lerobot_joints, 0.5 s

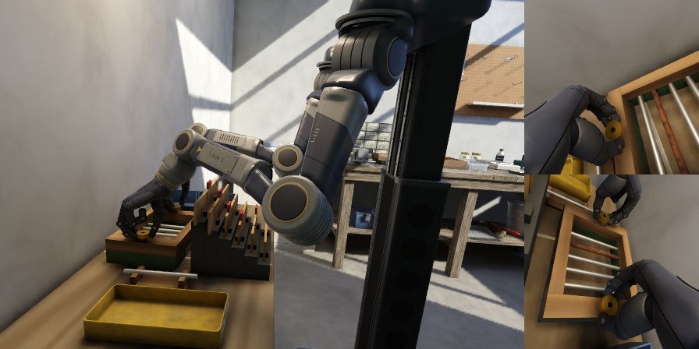R joints -39 38 50 71 6 -85 -72, 535 -26 79, 0 0 -100, 42 91 0, 22, tips 16 28 124, 23 65 125, 6 65 125, -10 42 57, -22 41 52. L joints 45 35 -78 92 6 -75 52, 531 174 79, 0 -1 -100, -97 -26 0, 21, tips 15 -29 124, 23 -65 125, 6 -65 125, -10 -41 57, -22 -41 51. Torso joints 655. Base. Camera 209 765 369, 9 -97 -21, -99 -10 7
{"right_j1.pos": -39.1, "right_j2.pos": 38.5, "right_j3.pos": 49.5, "right_j4.pos": 71.0, "right_j5.pos": 6.5, "right_j6.pos": -85.5, "right_j7.pos": -71.6, "right_grip.pos": 22, "right_thumb_x.pos": 16.0, "right_thumb_y.pos": 28.3, "right_thumb_z.pos": 124.1, "right_index_x.pos": 23.4, "right_index_y.pos": 65.0, "right_index_z.pos": 125.1, "right_middle_x.pos": 6.0, "right_middle_y.pos": 64.5, "right_middle_z.pos": 124.8, "right_ring_x.pos": -10.3, "right_ring_y.pos": 42.0, "right_ring_z.pos": 56.5, "right_little_x.pos": -21.6, "right_little_y.pos": 40.8, "right_little_z.pos": 51.6, "left_j1.pos": 45.1, "left_j2.pos": 34.6, "left_j3.pos": -77.6, "left_j4.pos": 92.1, "left_j5.pos": 5.8, "left_j6.pos": -75.0, "left_j7.pos": 52.4, "left_grip.pos": 22, "left_thumb_x.pos": 14.9, "left_thumb_y.pos": -28.9, "left_thumb_z.pos": 124.0, "left_index_x.pos": 23.5, "left_index_y.pos": -65.1, "left_index_z.pos": 125.5, "left_middle_x.pos": 5.8, "left_middle_y.pos": -65.3, "left_middle_z.pos": 124.8, "left_ring_x.pos": -10.2, "left_ring_y.pos": -41.3, "left_ring_z.pos": 56.5, "left_little_x.pos": -21.7, "left_little_y.pos": -41.4, "left_little_z.pos": 51.1, "t1.pos": 654.7, "forward.pos": 0.0, "left.pos": 0.0, "turn_left.pos": 0.0}

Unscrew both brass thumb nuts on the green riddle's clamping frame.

{"right_j1.pos": -19.1, "right_j2.pos": 57.4, "right_j3.pos": 32.7, "right_j4.pos": 31.0, "right_j5.pos": 5.2, "right_j6.pos": -102.3, "right_j7.pos": -117.8, "right_grip.pos": 7, "right_thumb_x.pos": 15.1, "right_thumb_y.pos": 40.5, "right_thumb_z.pos": 121.0, "right_index_x.pos": 22.5, "right_index_y.pos": 58.9, "right_index_z.pos": 123.4, "right_middle_x.pos": 6.1, "right_middle_y.pos": 59.5, "right_middle_z.pos": 123.1, "right_ring_x.pos": -10.6, "right_ring_y.pos": 42.0, "right_ring_z.pos": 56.3, "right_little_x.pos": -21.5, "right_little_y.pos": 41.5, "right_little_z.pos": 50.9, "left_j1.pos": 12.7, "left_j2.pos": 41.0, "left_j3.pos": -56.4, "left_j4.pos": 71.0, "left_j5.pos": -2.6, "left_j6.pos": -108.0, "left_j7.pos": 104.6, "left_grip.pos": 7, "left_thumb_x.pos": 17.1, "left_thumb_y.pos": -42.4, "left_thumb_z.pos": 120.1, "left_index_x.pos": 22.2, "left_index_y.pos": -57.8, "left_index_z.pos": 123.5, "left_middle_x.pos": 5.5, "left_middle_y.pos": -59.5, "left_middle_z.pos": 122.5, "left_ring_x.pos": -10.2, "left_ring_y.pos": -43.3, "left_ring_z.pos": 55.5, "left_little_x.pos": -21.1, "left_little_y.pos": -40.7, "left_little_z.pos": 51.5, "t1.pos": 654.9, "forward.pos": 0.0, "left.pos": 0.0, "turn_left.pos": 0.0}
